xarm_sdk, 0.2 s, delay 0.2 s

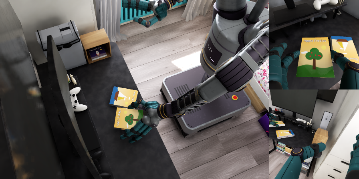R 521 -384 229, 96 22 -16, 26 -93 27, 106, tips 0 29 207, 37 164 206, 0 164 206, -37 164 206. L 796 176 91, 66 -33 -67, -48 -88 -4, 123, tips 0 81 232, 37 -124 232, 0 -71 234, -37 -124 232. Camera 1003 683 1602, -18 -41 -90, -92 39 2
right.set_servo_cartesian([520.5, -383.9, 229.1, 120.9, -71.7, 73.2])
right.set_gripper_position(448)
right.move_thumb(0.0, 28.9, 207.0)
right.move_index(36.8, 163.5, 206.5)
right.move_middle(0.0, 163.5, 206.5)
right.move_ring(-36.8, 163.5, 206.5)
left.set_servo_cartesian([795.6, 175.5, 90.7, -176.8, -47.6, -31.1])
left.set_gripper_position(520)
left.move_thumb(0.0, 80.9, 231.8)
left.move_index(36.8, -123.7, 232.1)
left.move_middle(0.0, -70.7, 234.5)
left.move_ring(-36.8, -124.4, 232.1)

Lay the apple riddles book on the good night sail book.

right.set_servo_cartesian([520.5, -384.3, 229.2, 120.7, -71.7, 73.4])
right.set_gripper_position(423)
right.move_thumb(0.0, 35.3, 192.7)
right.move_index(36.9, 163.6, 206.4)
right.move_middle(0.0, 163.6, 206.4)
right.move_ring(-36.9, 163.6, 206.4)
left.set_servo_cartesian([774.5, 77.6, 87.3, -177.2, -47.6, -33.9])
left.set_gripper_position(457)
left.move_thumb(0.0, 56.7, 230.9)
left.move_index(36.9, -123.7, 232.1)
left.move_middle(0.0, -36.8, 229.8)
